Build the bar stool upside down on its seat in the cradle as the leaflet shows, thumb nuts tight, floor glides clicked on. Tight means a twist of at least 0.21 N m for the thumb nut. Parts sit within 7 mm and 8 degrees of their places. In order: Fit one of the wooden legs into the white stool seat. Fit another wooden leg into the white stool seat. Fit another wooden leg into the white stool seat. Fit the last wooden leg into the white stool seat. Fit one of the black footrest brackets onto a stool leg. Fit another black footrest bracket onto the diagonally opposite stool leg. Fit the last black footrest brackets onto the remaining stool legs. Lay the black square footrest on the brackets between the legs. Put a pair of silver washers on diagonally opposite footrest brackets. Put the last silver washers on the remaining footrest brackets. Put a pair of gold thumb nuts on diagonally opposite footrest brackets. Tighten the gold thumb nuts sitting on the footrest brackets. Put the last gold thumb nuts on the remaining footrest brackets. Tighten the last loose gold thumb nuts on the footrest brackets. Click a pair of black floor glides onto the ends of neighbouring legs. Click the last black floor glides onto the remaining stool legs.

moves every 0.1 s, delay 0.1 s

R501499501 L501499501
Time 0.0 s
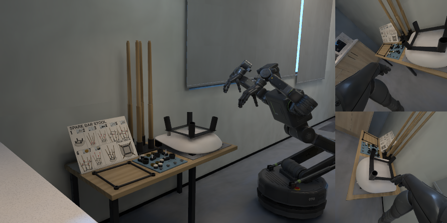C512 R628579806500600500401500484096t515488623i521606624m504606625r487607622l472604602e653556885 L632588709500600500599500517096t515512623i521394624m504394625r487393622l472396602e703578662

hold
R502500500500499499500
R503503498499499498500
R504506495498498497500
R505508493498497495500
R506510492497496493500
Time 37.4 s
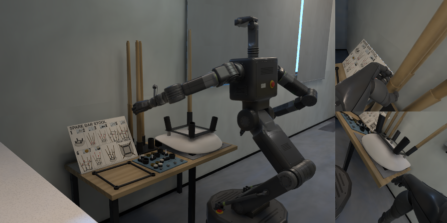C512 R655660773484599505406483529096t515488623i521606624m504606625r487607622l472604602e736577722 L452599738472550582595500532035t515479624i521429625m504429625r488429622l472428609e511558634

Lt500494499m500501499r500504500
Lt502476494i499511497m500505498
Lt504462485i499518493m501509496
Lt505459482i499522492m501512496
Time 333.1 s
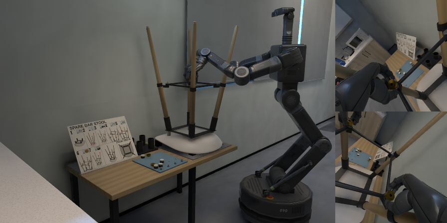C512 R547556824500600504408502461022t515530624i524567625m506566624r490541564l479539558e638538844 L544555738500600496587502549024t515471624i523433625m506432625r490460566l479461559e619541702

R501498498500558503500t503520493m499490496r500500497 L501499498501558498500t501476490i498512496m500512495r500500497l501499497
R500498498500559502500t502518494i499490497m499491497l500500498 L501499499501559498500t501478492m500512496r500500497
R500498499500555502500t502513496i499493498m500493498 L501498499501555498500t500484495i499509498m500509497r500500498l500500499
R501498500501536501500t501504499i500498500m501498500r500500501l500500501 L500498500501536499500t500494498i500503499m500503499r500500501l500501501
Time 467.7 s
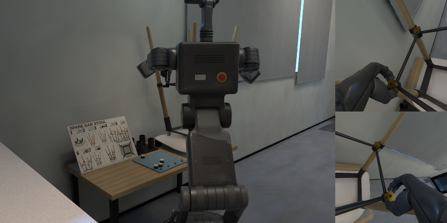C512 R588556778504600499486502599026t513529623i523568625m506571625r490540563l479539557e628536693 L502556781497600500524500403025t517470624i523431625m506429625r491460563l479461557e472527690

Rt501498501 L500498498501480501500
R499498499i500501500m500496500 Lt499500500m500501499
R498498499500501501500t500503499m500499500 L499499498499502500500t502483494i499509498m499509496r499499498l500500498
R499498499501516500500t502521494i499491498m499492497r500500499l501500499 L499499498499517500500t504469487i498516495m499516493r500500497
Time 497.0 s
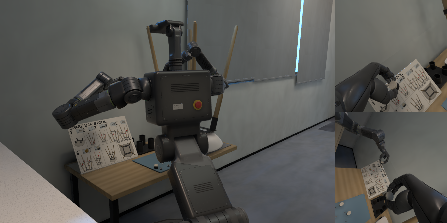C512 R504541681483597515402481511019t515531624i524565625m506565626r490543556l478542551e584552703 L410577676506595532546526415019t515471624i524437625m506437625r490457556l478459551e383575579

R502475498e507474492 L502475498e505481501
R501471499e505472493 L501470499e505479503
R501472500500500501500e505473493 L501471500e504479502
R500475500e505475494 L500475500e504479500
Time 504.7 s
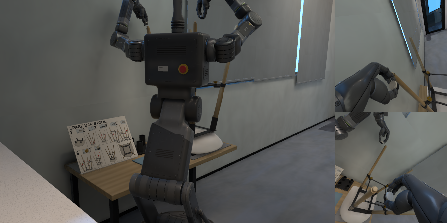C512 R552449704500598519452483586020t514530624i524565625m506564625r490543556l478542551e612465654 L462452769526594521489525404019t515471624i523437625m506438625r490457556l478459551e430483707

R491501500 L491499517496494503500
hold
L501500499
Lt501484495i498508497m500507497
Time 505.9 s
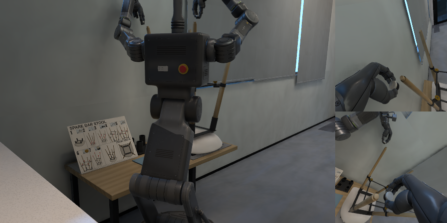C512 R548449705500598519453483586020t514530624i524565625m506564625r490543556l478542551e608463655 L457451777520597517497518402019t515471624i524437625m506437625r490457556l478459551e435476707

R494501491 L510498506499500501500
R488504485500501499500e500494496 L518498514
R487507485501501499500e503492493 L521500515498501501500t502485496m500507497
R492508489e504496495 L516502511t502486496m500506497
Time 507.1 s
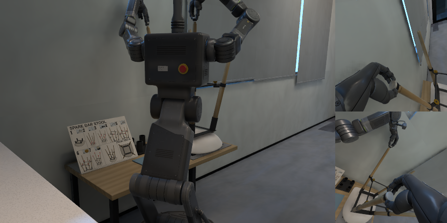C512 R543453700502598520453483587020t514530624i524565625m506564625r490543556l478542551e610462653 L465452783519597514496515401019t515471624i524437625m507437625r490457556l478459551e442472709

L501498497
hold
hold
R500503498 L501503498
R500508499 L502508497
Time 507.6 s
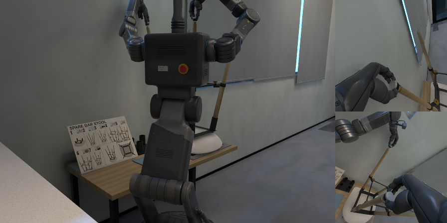C512 R543453700502598520453483587020t514530624i524565625m506564625r490543556l478542551e610462653 L465452783519597514496515401019t515471624i524437625m507437625r490457556l478459551e442472709

R501507499 L502507498
hold
R501499498 L501498498
hold
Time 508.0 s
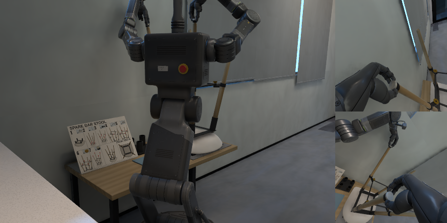C512 R543455700502598520453483587020t514530624i524565625m506564625r490543556l478542551e611463653 L465455783519597514496515401019t515471624i524437625m507437625r490457556l478459551e441475709

hold
hold
hold
R500499499 L500499499
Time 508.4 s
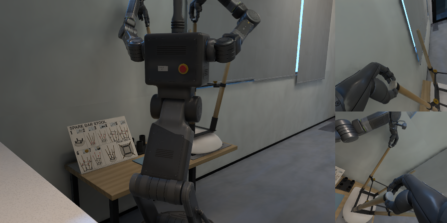C512 R543455700502598520453483587020t514530624i524565625m506564625r490543556l478542551e611463653 L465455783519597514496515401019t515471624i524437625m507437625r490457556l478459551e441475709

hold
Rt500513496i499493498m501493497
hold
hold
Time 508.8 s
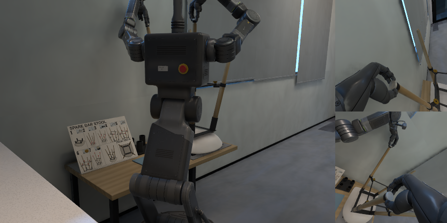C512 R543455700502598520453483587020t514530624i524564625m506564625r490543556l478542551e610463654 L465455783519597514496515401019t515471624i524437625m507437625r490457556l478459551e441475709

hold
R502501498t502522493i498490497m499489496r500500501 L501500497t502478493i498511497m499510496r500500501
R502503498t504530488i498486495m499485494 L502502497t504470488i497515494m499514493
R502503498t504531488
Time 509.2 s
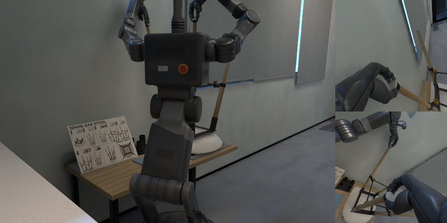C512 R543455700502598520453483587020t514530624i524564625m507564625r490543556l478542551e610463654 L465455783519597514496515401019t515471624i524437625m506437625r490457556l478459551e440475709

Ri498485495m499484493 L502501498t504469487i497517494m500515493r500499499
R501505499r500500499 L502504497
R501510499 L503509497t502469487
R501514500 L504513498t502468486i498519493m499516493
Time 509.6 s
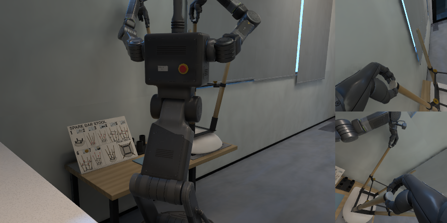C512 R543457701501598520453483587018t514531624i524563625m507564625r490543556l478542551e611465654 L466456783519597515496516401018t517470624i523437625m507438625r490457556l478459551e440477710

R501517502t505534485i496483493m499482492 L505517500t503464484i497521492m498518492
R501516503t507537482i496481492m498479490 L505517502t504461480i496522491m498521490
Rt508541478m498478490 Lt505460480i496523491
hold
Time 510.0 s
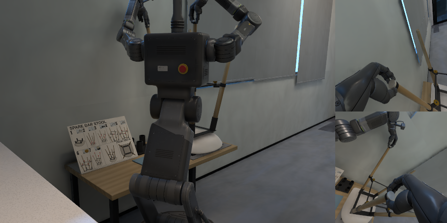C512 R543458700501597522453481586017t512533624i523563624m506565625r490543556l478542551e612467654 L466457781520596517496518402016t515468623i523435625m503437625r490457556l478459551e438480710

Rt509539479
hold
hold
Lt504468482
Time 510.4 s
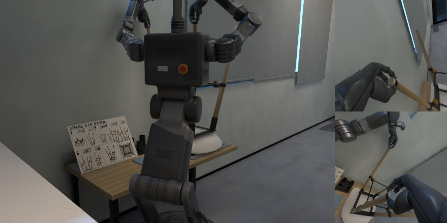C512 R542459700501597522453481586014t511535623i523564624m501565625r490543556l478542551e612467654 L466458781520597516496517402010t516462621i528434626m501439624r490457556l478459551e438480710

R503509505 L504509505
R502505504 L503504505
R502500503 L502499504
R502496501 L501494503
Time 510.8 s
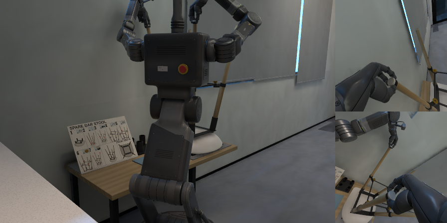C512 R543458700501598521453482586015t511535623i523564624m501565625r490543556l478542551e612467654 L466458782520597515496516401010t516462621i529434626m500439625r490457556l478459551e439480710

R502495499 L501493501
R502495498 L501493500
R502495497500500500500
hold
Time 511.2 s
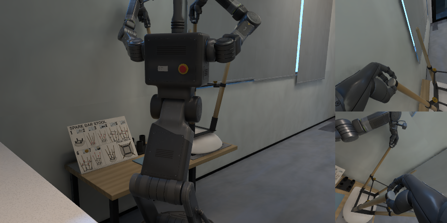C512 R543458701501598520453483587015t513534623i523564625m501564625r490543556l478542551e612466654 L466458783519597513496514401011t516463622i528434626m501440625r490457556l478459551e440478710

hold
Rt503521492i499490497m503489496 Lt502481492i495512496m503510495
R501496497t499500500i500499500m500500501 Lt500501500i500501500m500501500
Rt499499500i500501500m499501500 Li500499500m500499500
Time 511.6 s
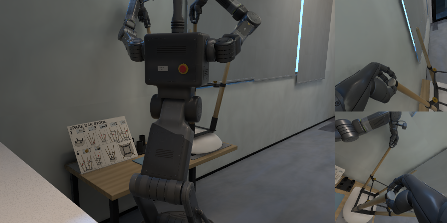C512 R543458701501598520453483587017t514533624i524565625m502564625r490543556l478542551e612466654 L466458783519597513496514401013t517464622i528434626m501440625r490457556l478459551e440478710

Rt499500499i499501499m499501499 Lt500500499i500499500m500499500
Rt500500499i499502500m499502499 Lt500500499i500498499m500498499
Rt500499500i500502500m500502500 Lt500501499i500498499m500498499r500500501
Rt501491500i500507500m501507500r500498504l500498503 Lt499509501i498494499m500491499r500500503l501502502
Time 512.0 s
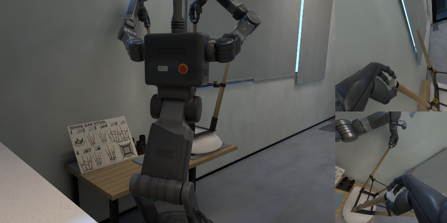C512 R543457700501598520453483587022t513530623i523568625m501566625r490543556l478542551e611465654 L466457783519597514496515401018t517468622i528432626m500437625r490457556l478459551e440477710

Rt501490500i500508500m503506500l500499503 Lt499511502i497495500m503489500r500502505l500502505
Rt501494500i500505500m503503500r500498507l501498506 Lt499508502i497498500m504492500r500501503l500501504
Ri500500501m503500500l500499503 Li498501500m504498500r500502505l500500503
R500492496t501500501i500497501m502500500r500499504l500500503 L499493498i498501500m503501500r500501504
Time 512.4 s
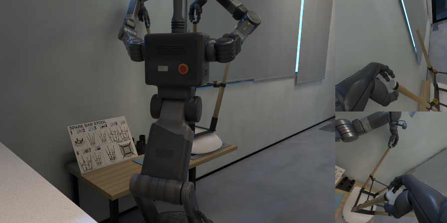C512 R543457701501598520453483587037t514521624i523575625m504572625r490541562l478540556e611465654 L466457783519597514496515401036t515478624i525427625m503427625r490458560l478461555e440477710

R500479494m502500500l500500502 L497483498r500502503l500500502
R505473487501498500500t501499500i500500499m501501500r500500502 L496475495t500501500i499499500m501499500r500500502
R513480477503494501500t500499500 L496473490502500500500m501499500r500500502l500500502
R520495468504490503500m500501500l501500501 L499481482505501500500
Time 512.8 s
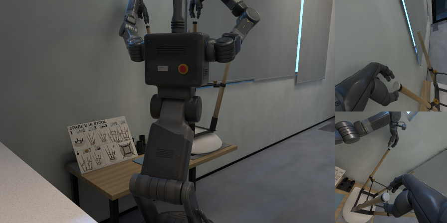C512 R544450698501598521451482586037t515521624i523573625m506572625r490540565l478540558e610461653 L464450782519597514496515401036t515479624i524427625m506427625r490460565l478461557e442472709

R526510465505487504500 L502494472509501500500t500501500l501500502
R527522466505485504500i500500501 L503508466510502500500e467538501
R524535470504485504500l500499501 L504519463510502500500
R521546475503486503500e536553483 L506526463509502500500
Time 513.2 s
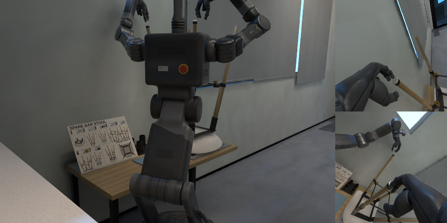C512 R553455685492596527438474574038t515520624i523574625m506573625r490540566l479540559e622471648 L465449772520595526494527404038t515479624i523427625m506427625r490459566l479461559e435478708

R517553482502488503500 L510532466506502500500e467535490
R513556488501490502500 L514535472503501501500e469529487
R509558494500492502500 L516538477e477523489
R506559499499493501500 L517540481499501501500
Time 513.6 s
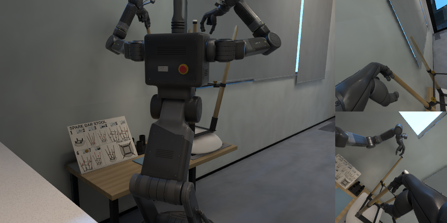C512 R559476678484594529428469562038t515520624i523573626m506573625r490540566l479539560e635493641 L469462760519592534492536407038t515480624i523427625m506427625r490459566l479461560e422492705

R504559502499494501500 L517541484498501502500
R503557503500495500500 L517540487497500503500
R502558504500495500500 L518540488496500503500
R501558505499496500500 L518541489495499502500
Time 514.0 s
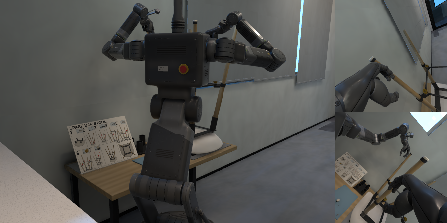C512 R560500680481594527424469556038t515520624i523573626m506573625r490540566l479539560e639514632 L475479754516594532491533406038t515480624i523427625m506427625r490459566l479461560e417501702

R500558505499496500500 L518541490496499502500
R499557503500497500500 L517540490496500502500
R499558502501497500500 L517540489496500502500
R498557499501497499500 L517540488496500502500
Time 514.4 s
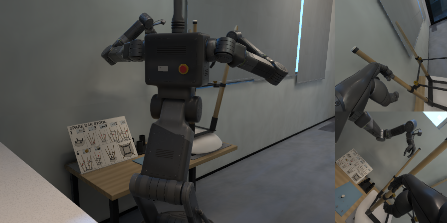C512 R560525682479595525421469552038t515520624i523573626m506573625r490540566l479539560e639530622 L482496750513596526491527404038t515480624i523427625m506427625r490459566l479461560e416508701

R498557497 L517540488497500502500
R497558495501498499500 L517540488497500502500e500513498
R497557493501498498500 L516540487497500502500
R496556490 L516540487497500502500
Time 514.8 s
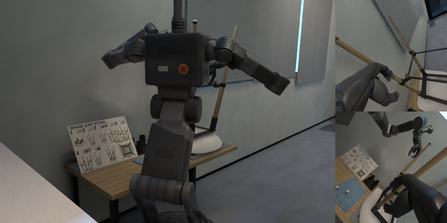C512 R559549681480595525419469549038t515520624i523573626m506573625r490540566l479539560e638542609 L489513745511597522490523403038t515480624i523427625m506427625r490459566l479461560e416514700

R494556487502500498500 L516541486498501502500
R494555485502500498500 L514539486498501501500
R494547484502500498500 L512533487
R495536485502500498500 L509525490499500501500
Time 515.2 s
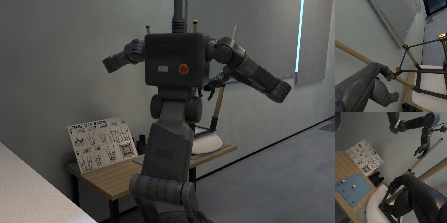C512 R557571676482595527417471548038t515520624i523573626m506573625r490540566l479539560e635549596 L495530740509598519489520403038t515480624i523427625m506427625r490459566l479461560e417520699

R497520490 L505513494
L502504498
R500500500
hold
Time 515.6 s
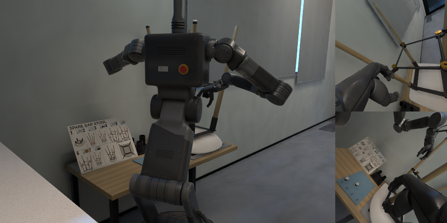C512 R556579673484594528417471548038t515520624i523573626m506573625r490540566l479539560e633551590 L497535738508598518489519402038t515480624i523427625m506427625r490459566l479461560e418524699

hold
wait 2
R500500501 L500500501
hold
hold
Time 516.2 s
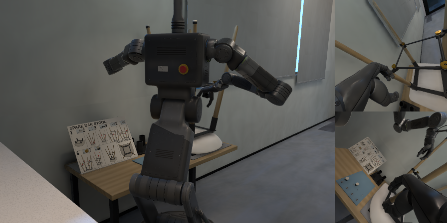C512 R555579673484594528417471548038t515520624i523573626m506573625r490540566l479539560e633551591 L497535738508598518489519402038t515480624i523427625m506427625r490459566l479461560e418524699

R501499500
hold
hold
B500500503
B500500512
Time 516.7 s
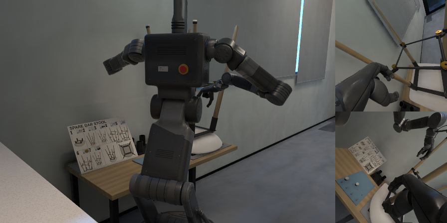C512 R556579673484595528417471548038t515520624i523573626m506573625r490540566l479539560e633551591 L497535738508598518489519402038t515480624i523427625m506427625r490459566l479461560e418524699

B500500524
B500500535
B500500546
B500500555
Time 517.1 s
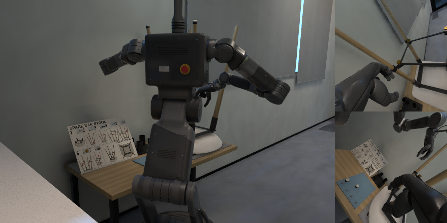C512 R551579676481595527413471541038t515520624i523573626m506573625r490540566l479539560e634551598 L487535736507598519497519402038t515480624i523427625m506427625r490459566l479461560e412524692

B500500565
B500501571
B500501575
B500500578
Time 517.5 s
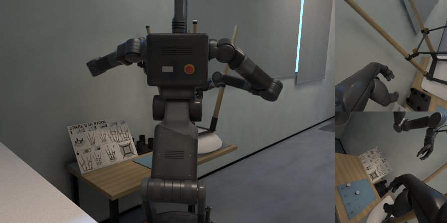C512 R537579682476594523407471524038t515520624i523573626m506573625r490540566l479539560e635551620 L463535729503598520516519403038t515480624i523427625m506427625r490459566l479461560e399524672

B499500580
B499500579
B500500576
L500499499 B500500572
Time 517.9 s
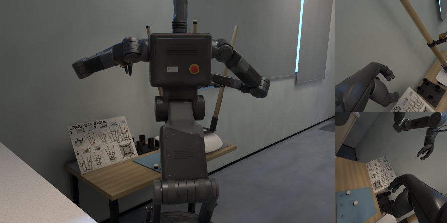C512 R520579685472595517404471501038t515520624i523573626m506573625r490540566l479539560e629551648 L437535713498598520538519410038t515480624i523427625m506427625r490459566l479461560e388524644

B500500566
B500500557
B500501548
B500501539
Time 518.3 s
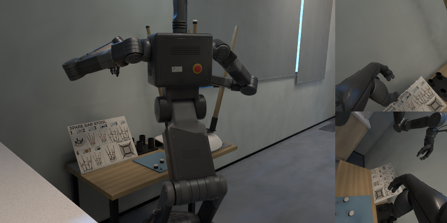C512 R507579685469595511406471483038t515520624i523573626m506573625r490540566l479539560e620551669 L420535697495598519554519418038t515480624i523427625m506427625r490459566l479461560e385524618

B500500527
B500500515
hold
hold
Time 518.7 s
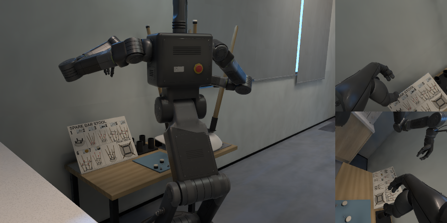C512 R501579684469595509407471477038t515520624i523573626m506573625r490540566l479539560e614551678 L414535690493598519560519422038t515480624i523427625m506427625r490459566l479461560e384524606

hold
hold
R499506501 L507513499499500500500
R499514502500499499500 L514528498498500499500
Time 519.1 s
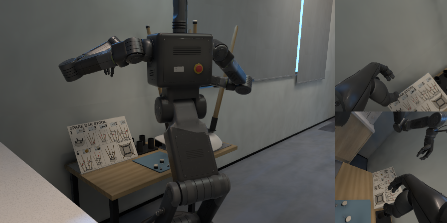C512 R501579684469594509407471477038t515520624i523573626m506573625r490540566l479539560e614551678 L414535690493598519560519422038t515480624i523427625m506427625r490459566l479461560e384524606

R498523502501498499500 L521542497497501499500
R497527503501498499500 L524547497497501499500
R496531503501498499500 L526550496497501499500
R496531503501498499500 L526550495498501499500
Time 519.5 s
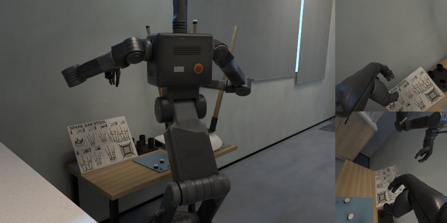C512 R500589685470595509407473474038t515520624i523573626m506573625r490540566l479539560e613553677 L422553689495599515559515421038t515480624i523427625m506427625r490459566l479461560e387531607

R497532503501497498500 L526550494498501499500e512524500
R496532503 L527550493497501499500e513524501
R496533503501498499500 L527549493497500499500e515525501
R496533502502498499500 L528548492498501499500e517526500
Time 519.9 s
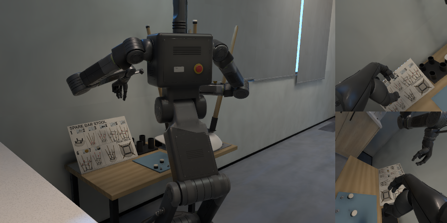C512 R499602687471595509408475471038t515520624i523573626m506573625r490540566l479539560e610557676 L433573686496599511559511420038t515480624i523427625m506427625r490459566l479461560e392541607

R497533503502498499500 L529549491498501499500e517526499
R496532502502498499500 L529549491498501499500e518525498
R496532502502498498500 L529548490498501499500e520524498
R496533501 L529547490498501499500e521524497
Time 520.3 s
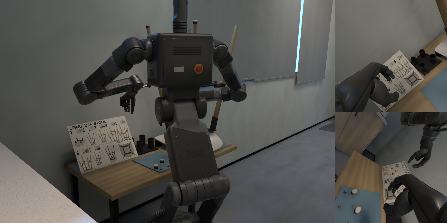C512 R497616688473596511408477468038t515520624i523573626m506573625r490540566l479539560e606560675 L445593682498600508558508419038t515480624i523427625m506427625r490459566l479461560e399552607

R496533502502499498500 L529548489498501499500e522524497
R496532501502499498500 L529547488498501499500e523522497
R496532501502498498500 L529546488e523521498
R496533500502498498500 L530546488498501500500e525521498
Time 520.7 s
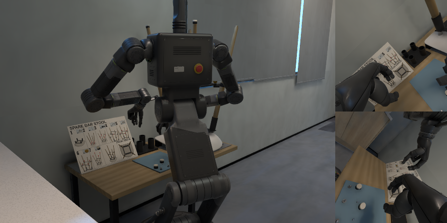C512 R496630688475596512408481466038t515520624i523573626m506573625r490540566l479539560e601564674 L457613678499600505557505418038t515480624i523427625m506427625r490459566l479461560e408561606

R495532501503499498500 L530546488e526520498
R495532500503499498500 L531547487498501499500e527519498
R496533500503499498500 L530547486e527517498
R496533500502499498500 L529547487498501499500
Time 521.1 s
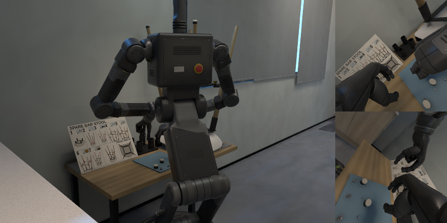C512 R494643688478596515408485463038t515520624i523573626m506573625r490540566l479539560e594568673 L469633672499600502556502417038t515480624i523427625m506427625r490459566l479461560e418570605

R496532500502499499500 L528547488
R497530500502499499500 L526547489499501500500
R498525500 L521543490499501500500e527511502
R499519500 L515536493
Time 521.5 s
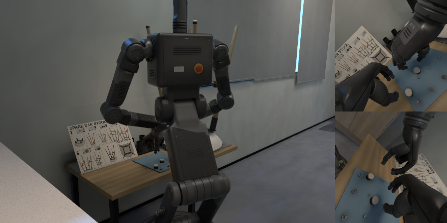C512 R493656689479596517409487461038t515520624i523573626m506573625r490540566l479539560e587572671 L480652667500600501555501416038t515480624i523427625m506427625r490459566l479461560e431576604

R499510500 L507521497
L502508499
R500500500
hold
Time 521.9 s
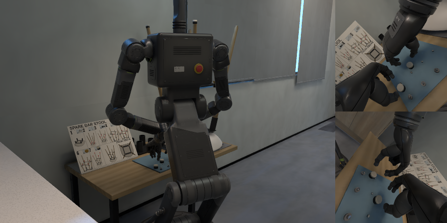C512 R492660688479596517409487461038t515520624i523573626m506573625r490540566l479539560e583573670 L483660666500600500554500416038t515480624i523427625m506427625r490459566l479461560e437578605

hold
R500509500 L500509501
R500519500 L501519501
R500525500 L501525500
R500524500 L500524500
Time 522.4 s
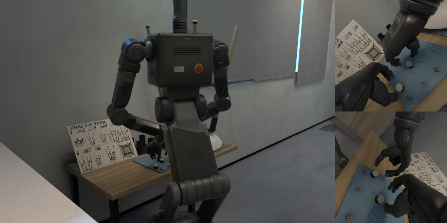C512 R493664688479596517409487461038t515520624i523573626m506573625r490540566l479539560e581574669 L483664666500600500554500416038t515480624i523427625m506427625r490459566l479461560e439579605

R500520499 L500519500
R500515499 L499514500
L500508500
R500502501
